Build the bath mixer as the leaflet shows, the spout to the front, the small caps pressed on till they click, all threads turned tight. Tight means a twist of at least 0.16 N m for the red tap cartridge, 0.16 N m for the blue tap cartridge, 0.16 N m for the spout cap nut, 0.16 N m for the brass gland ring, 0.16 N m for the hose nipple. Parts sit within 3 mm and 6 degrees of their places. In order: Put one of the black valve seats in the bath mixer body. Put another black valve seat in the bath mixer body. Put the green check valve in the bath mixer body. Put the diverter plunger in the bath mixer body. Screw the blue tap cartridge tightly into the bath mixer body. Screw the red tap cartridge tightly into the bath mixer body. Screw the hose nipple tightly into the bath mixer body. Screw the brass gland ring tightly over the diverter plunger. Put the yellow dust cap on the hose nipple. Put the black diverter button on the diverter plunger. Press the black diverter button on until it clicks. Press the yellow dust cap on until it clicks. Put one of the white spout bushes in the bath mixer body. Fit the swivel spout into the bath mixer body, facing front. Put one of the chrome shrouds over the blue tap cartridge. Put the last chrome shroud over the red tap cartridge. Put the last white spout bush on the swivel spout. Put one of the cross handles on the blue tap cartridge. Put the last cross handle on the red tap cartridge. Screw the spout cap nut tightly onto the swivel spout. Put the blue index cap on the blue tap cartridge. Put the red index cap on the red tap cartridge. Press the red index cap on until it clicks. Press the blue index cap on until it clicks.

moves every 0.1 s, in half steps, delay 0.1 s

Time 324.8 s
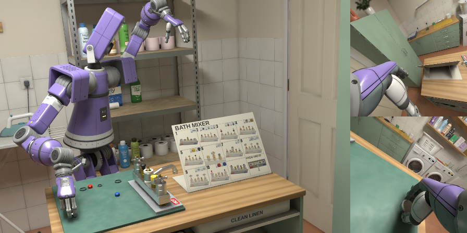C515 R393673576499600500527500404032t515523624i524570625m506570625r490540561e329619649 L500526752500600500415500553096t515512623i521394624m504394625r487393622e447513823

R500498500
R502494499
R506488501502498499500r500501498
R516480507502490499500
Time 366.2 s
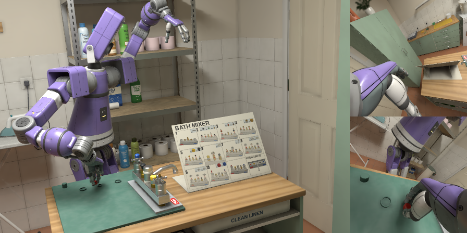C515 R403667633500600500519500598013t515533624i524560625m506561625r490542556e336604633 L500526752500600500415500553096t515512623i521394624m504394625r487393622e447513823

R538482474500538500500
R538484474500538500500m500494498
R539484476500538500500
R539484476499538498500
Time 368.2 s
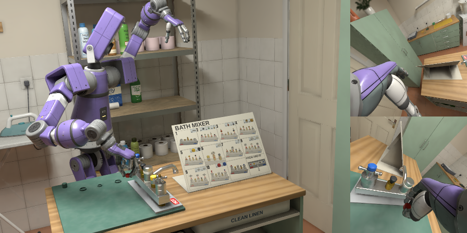C515 R446649605500600500600500493013t515533624i524560625m506561625r490543556e352609631 L500526752500600500415500553096t515512623i521394624m504394625r487393622e447513823

R539484476500538500500
R539482476499538498500
R537484477499536498500
R537484477500536500500
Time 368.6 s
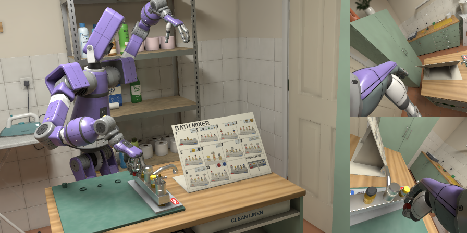C515 R454645600500600500594500465013t515533624i524560625m506561625r490543556e361611631 L500526752500600500415500553096t515512623i521394624m504394625r487393622e447513823

R539484476500538500500
R539484476498538501500
R539484476498538501500
R536484475500538500500
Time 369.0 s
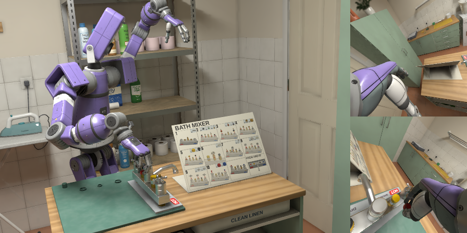C515 R463642594500600500580500440013t515533624i524560625m506561625r490543556e373612631 L500526752500600500415500553096t515512623i521394624m504394625r487393622e447513823

R538482474499538498500
R539484476497538499500
R537486477498536501500
R537488477500536500500
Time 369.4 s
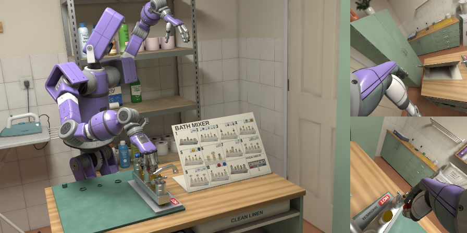C515 R471638589500600500559500419013t515533624i524560625m506561625r490543556e386611633 L500526752500600500415500553096t515512623i521394624m504394625r487393622e447513823

R534492479500534500500
R526496484498526501500
R519500488498518501500
R512502493499512498500
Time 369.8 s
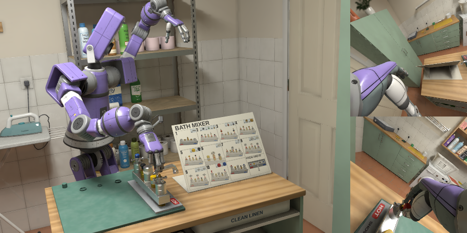C515 R477637584500600500539500408013t515533624i524560625m506561625r490543556e399606635 L500526752500600500415500553096t515512623i521394624m504394625r487393622e447513823

R507506496499506498500
hold
hold
R500502500
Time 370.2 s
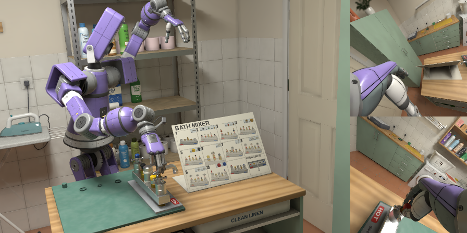C515 R479637583500600500535500406013t515533624i524560625m506561625r490543556e402605636 L500526752500600500415500553096t515512623i521394624m504394625r487393622e447513823

hold
hold
hold
R500504500
R500508500
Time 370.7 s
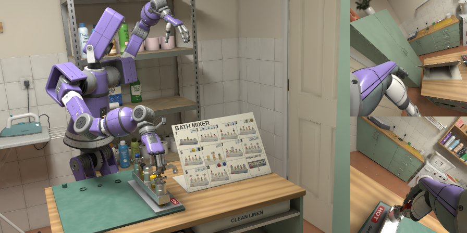C515 R479638583500600500536500407013t515533624i524560625m506561625r490543556e402606636 L500526752500600500415500553096t515512623i521394624m504394625r487393622e447513823

R501510502
R501510502
hold
R500502500t499511497i499495499
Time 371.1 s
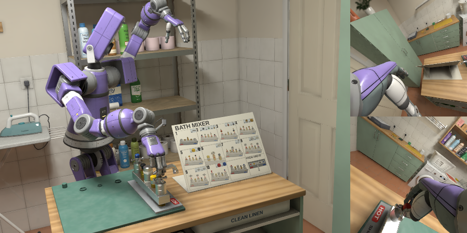C515 R479640584500600500536500407013t515533624i524560625m506561625r490543556e402606637 L500526752500600500415500553096t515512623i521394624m504394625r487393622e447513823

hold
hold
R500506500
R500510500501500502500
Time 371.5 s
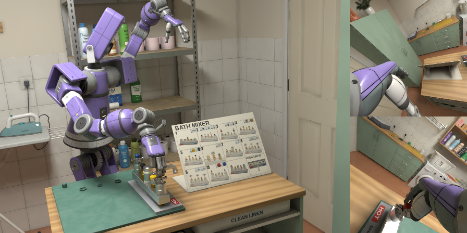C515 R479640584500600500536500407013t514533624i524560625m506561625r490543556e402606637 L500526752500600500415500553096t515512623i521394624m504394625r487393622e447513823

hold
R499504498
hold
hold
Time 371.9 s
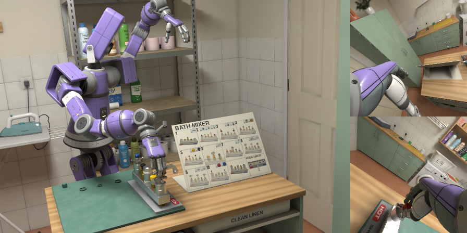C515 R479641584500600500536500407013t514533624i524560625m506561625r490543556e402607637 L500526752500600500415500553096t515512623i521394624m504394625r487393622e447513823

Rt500508498i499496499m500495498
Rt500503499i500499499m500498499
Rt500499500i500501500m500501500
R500498500t500499500i500501500
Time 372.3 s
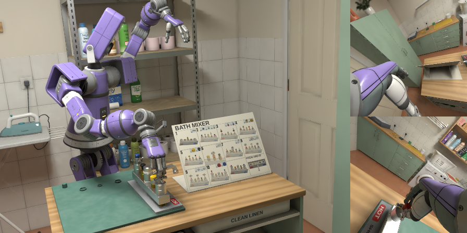C515 R479641584500600500536500407014t514532624i524561625m506561626r490543556e402607637 L500526753500600500415500553096t515512623i521394624m504394625r487393622e447513823

R500496500t500498500i500502500m500502500
R500492500t500498500i500503500m500503500
R500482500t500495500i500506500m500506500r500499502
R500474500t500494500i500506500m500506500r500499505
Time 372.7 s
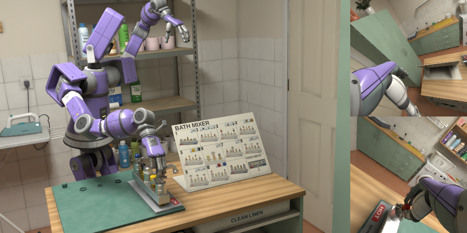C515 R479640584499600500536500407020t514529625i524564625m506564626r490543556e402606637 L500526752500600500415500553096t515512623i521394624m504394625r487393622e447513823

R500472500r500497506
R500476500r500498507
R500482500r500499505
R502488499t501500500r500500504
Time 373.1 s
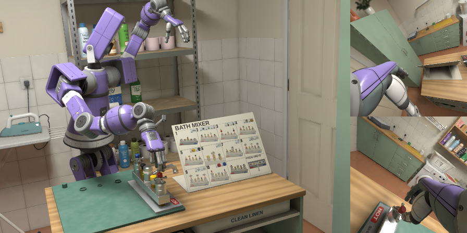C515 R479634584500600500536500407030t514524625i524569625m506569626r490540563e403604636 L500526752500600500415500553096t515512623i521394624m504394625r487393622e447513823

R500492500
hold
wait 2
Rt504502500i500505501m500501500
Rt527514498i502524500m500512503r500499507
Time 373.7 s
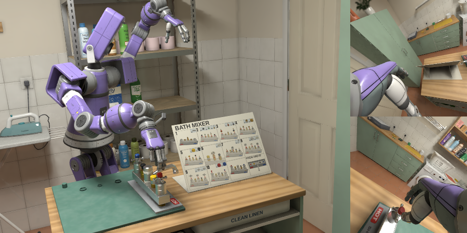C515 R479633584500600500536500407030t515524625i524569625m506570626r490540566e403604636 L500526752500600500415500553096t515512623i521394624m504394625r487393622e447513823

Rt547534486i503549491m500542502r499508533
Rt547552469i502558479m499561492r495549553
Rt522560457i501546476m498567475r493593533
Rt496550461i500527480r494593501
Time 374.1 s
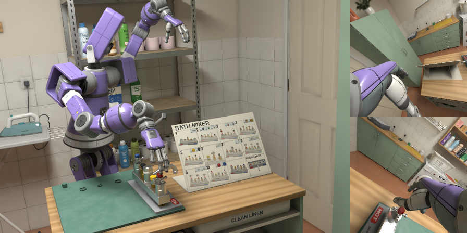C515 R479633584500600500536500407043t561553613i527614619m506608629r489548600e403604636 L500526752500600500415500553096t515512623i521394624m504394625r487393622e447513823

Ri500513489r496557481
Rt494510491i499502499m499504496
Rt497494505i493478518m499480514r500495504
Rt493478513i490445529m499432519r502457518
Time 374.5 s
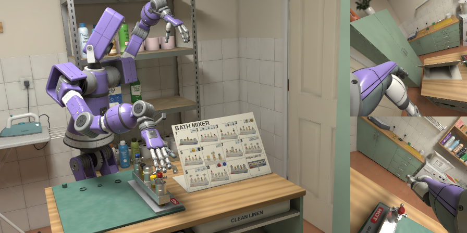C515 R479633584500600500536500407030t559602575i527642599m505651605r483640603e403604636 L500526752500600500415500553096t515512623i521394624m504394625r487393622e447513823

Rt482464512i492420523m501401488r505413500
Rt470455501i497430508m502419458r507413462
Rt472464494i500459498m502460451r506446447
Rt480476494i501487498r503484462
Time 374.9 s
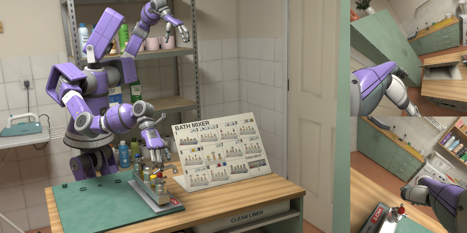C515 R479633584500600500536500407000t542569587i516566629m505553602r487556605e403604636 L500526752500600500415500553096t515512623i521394624m504394625r487393622e447513823

Rt492491498i500496499
Rt497498498i501496499r500500496
R500500500500504500500t499498498
R500500500499510498500
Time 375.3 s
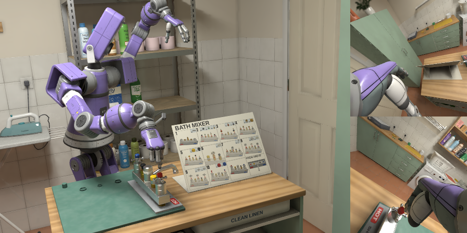C515 R479633584500600500536500407000t524546583i517550625m506544574r490540567e403604636 L500526752500600500415500553096t515512623i521394624m504394625r487393622e447513823

R498502501499518498500
R496504500500526500500t498500499
R494502499500526500500
R497502499500522500500
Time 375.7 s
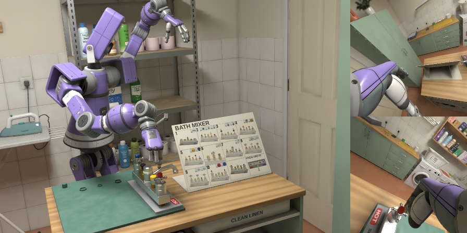C515 R478634584500600500523500403000t522544581i518548625m506544574r490541566e405604637 L500526752500600500415500553096t515512623i521394624m504394625r487393622e447513823

R497502499500516500500
R499500498500510500500
hold
hold
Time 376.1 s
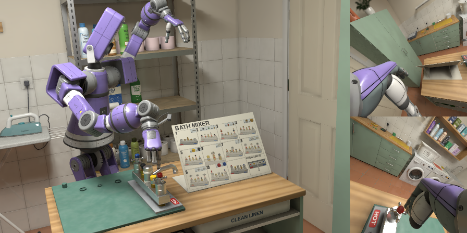C515 R478634583500600500510500401000t521544581i518548625m506544574r490541566e407603638 L500526752500600500415500553096t515512623i521394624m504394625r487393622e447513823

hold
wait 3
R498510501
R499518503
R498520501
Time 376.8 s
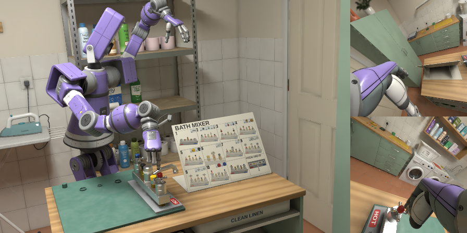C515 R477635584500600500510500401000t521544581i518548625m506544574r490541566e407603638 L500526752500600500415500553096t515512623i521394624m504394625r487393622e447513823

R498520501
R498520501
R499518503
R498524504
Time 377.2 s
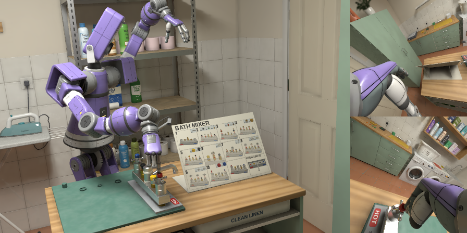C515 R477638583501600499510499401000t521544581i518547624m506544574r490541566e406605639 L500526753500600500415500553096t515512623i521394624m504394625r487393622e447513823

R496528505i499501500
R496532505
R496536505
R497536507
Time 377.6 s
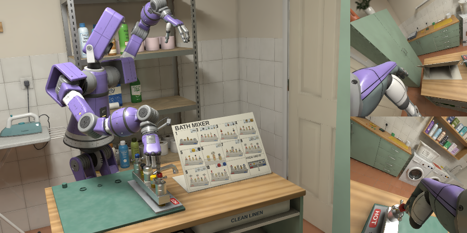C515 R477639583502600498510498401000t521544580i518546624m506544574r490541566e406606639 L500526753500600500415500553096t515512623i521394624m504394625r487393622e447513823

R495536508
Ri499503501
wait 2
R498526504504500507500i499503501
R499514503
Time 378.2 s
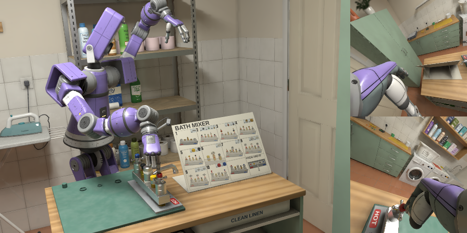C515 R477639584503600498510498401000t521544580i517546624m506544574r490541566e405606639 L500526753500600500415500553096t515512623i521394624m504394625r487393622e447513823

R501506502506500506500i499504501
R501496502506498506500
R495486515503492505500
R485478533501482502500e466512486
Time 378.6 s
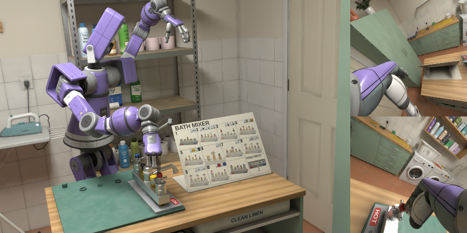C515 R477638584499600501510501401000t521544580i517547624m506544574r490541566e407605639 L500526752500600500415500553096t515512623i521394624m504394625r487393622e447513823

R470484558501466502500i500502501
R459492579502454503500
R451498596502444503500i500501500
R446500606503438501500
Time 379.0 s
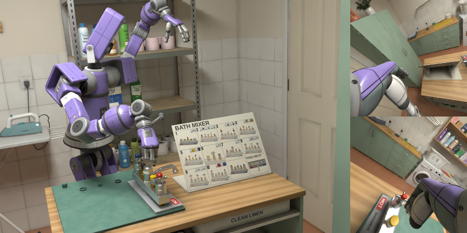C515 R472635596497600500533501406000t521544580i517548625m506544574r490541566e395611636 L500526753500600500415500553096t515512623i521394624m504394625r487393622e447513824

R444502612503434501500
R444500612501434502500i500499500e410514492
R445500609501436502500i500498500e418504492
R449500600503442501500i500499500
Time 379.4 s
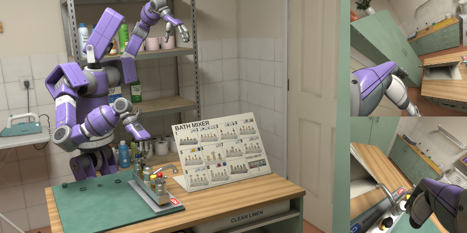C515 R460634619497600498573501432000t521544580i517548624m506544574r490541566e375617635 L500526753500600500415500553096t515512623i521394624m504394625r487393622e447513824

R461500578503454501500i500501500
R471502560503466501500
R483502537503478501500i500501500
R491500520501488502500
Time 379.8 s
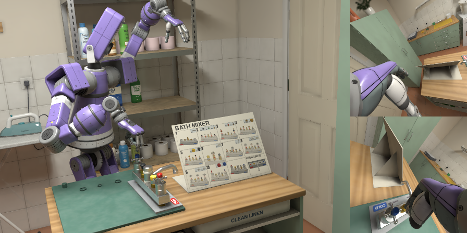C515 R451634637498600498592501461000t521544580i518546624m506544574r490541566e363617634 L500526753500600500415500553096t515512623i521394624m504394625r487393622e447513824

R495500508501494502500i500502501
R499502503
hold
hold
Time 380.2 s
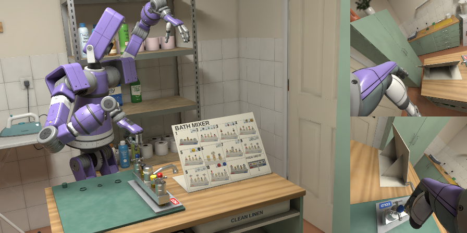C515 R450634640497600498594502467000t521544580i518547624m506544574r490541566e362617634 L500526753500600500415500553096t515512623i521394624m504394625r487393622e447513823

hold
R500508500
R500516500502500499500
R498520501
R498520501501500497500
